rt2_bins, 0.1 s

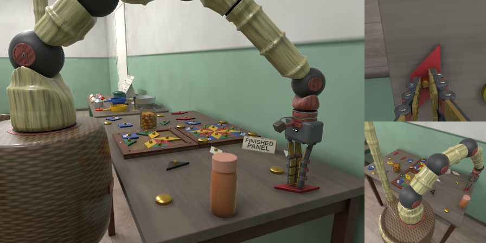R 749 -47 34, 0 0 -100, -29 96 0, 12. Base. Camera 373 -723 371, 6 97 -23, 100 -6 0

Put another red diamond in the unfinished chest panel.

0 126 130 139 128 128 129 255 128 128 128
